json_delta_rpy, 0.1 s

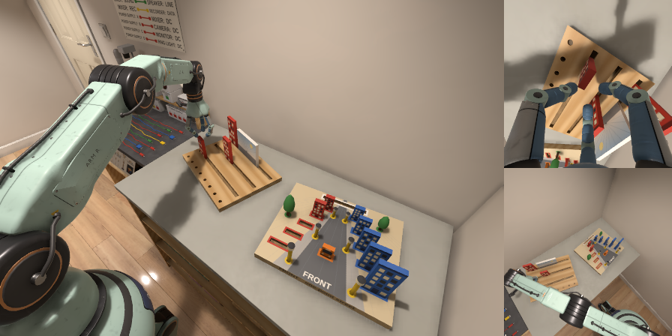R 607 311 147, -1 -1 -100, 95 -32 -1, 37, tips 0 -27 147, 23 14 146, -23 13 147. Base. Camera 98 -377 683, 57 47 -67, 62 -79 -3

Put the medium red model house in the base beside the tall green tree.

{"arm": {"position": {"x": -0.6, "y": 2.0, "z": -2.4}, "grip": 0.27}}
